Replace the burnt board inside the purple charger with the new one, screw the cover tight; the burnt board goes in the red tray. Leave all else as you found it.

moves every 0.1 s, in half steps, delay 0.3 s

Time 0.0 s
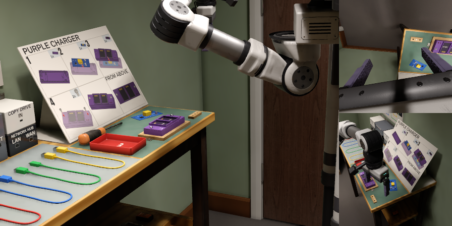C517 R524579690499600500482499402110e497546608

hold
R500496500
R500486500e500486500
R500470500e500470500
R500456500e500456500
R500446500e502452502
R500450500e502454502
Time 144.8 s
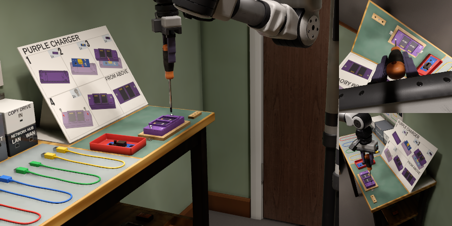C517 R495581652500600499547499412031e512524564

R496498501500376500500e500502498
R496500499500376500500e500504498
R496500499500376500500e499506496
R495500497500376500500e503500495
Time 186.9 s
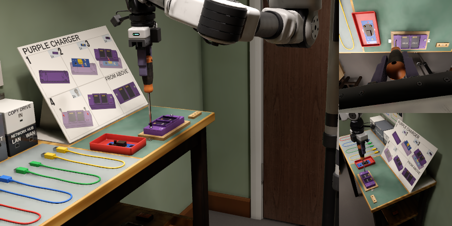C517 R478584625500600500548500588031e523540548

R504508501500614500500
R504508501500614500500e500508498
R504508499500610500500e504498497
R502508500500574500500e508480499
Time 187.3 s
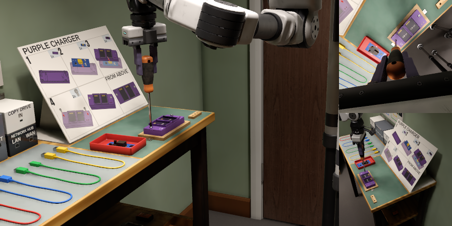C517 R479584626500600500596500527031e523540548

R502508500500532500500
hold
hold
R500506500500528500500
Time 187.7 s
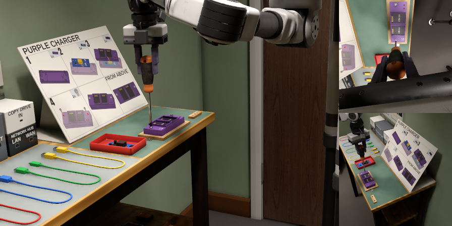C517 R480584626500600500594500467031e524538548

R502506500500554500500
R502506500500566500500
R502506498500566500500
R502506498500568500500e508488497
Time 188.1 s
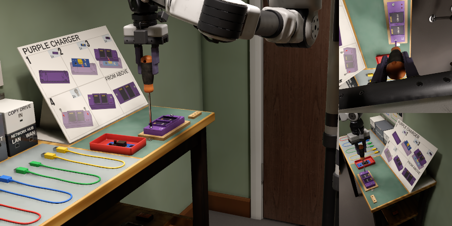C517 R480584626500600500590500455031e523539548

R502506498500568500500
R502506498500568502500
R502506498500566502500
R502506498500552500500
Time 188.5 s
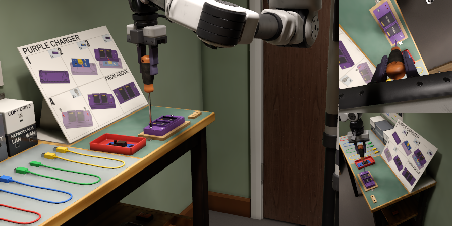C517 R481584626500600500561500421031e524539548

R500506500500536500500
R500506500500528500500e500500500
R500506500500526500500e504490499
R500500500500496500500e500502500
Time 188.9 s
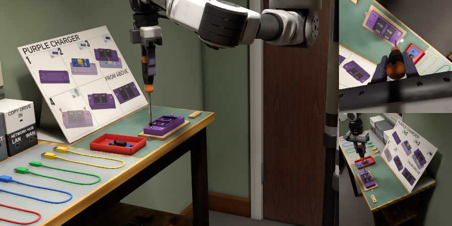C517 R481584625500600500528500404031e524542548

hold
hold
hold
hold
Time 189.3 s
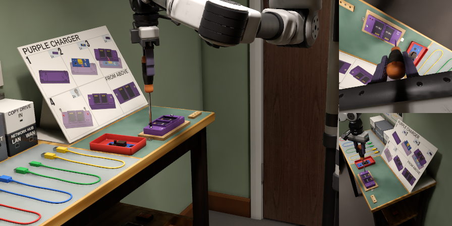C517 R481584625500600500524500403031e524542548

R500492500e504486499
R500482500e506472501
R500474500e507466503
R498474502500498500500e505466505
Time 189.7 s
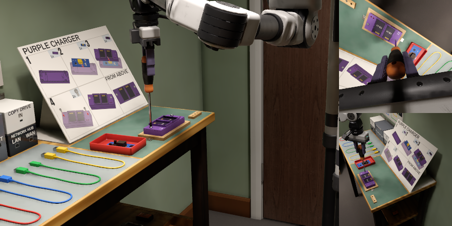C517 R481583625500600500524500403031e524541548

R487482508501488496500e494470513
R471490519503476491500
R445494534507454484500
R421496545514434475500
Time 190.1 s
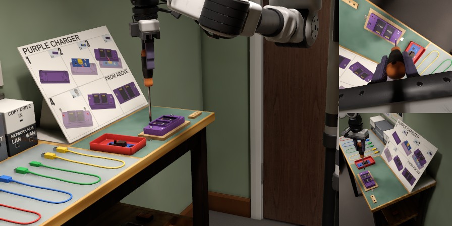C517 R480579626501600500527500404031e524534549

R403510540522424466500
R397528527531428460500
R404550509539442458500
R414566499544456460500
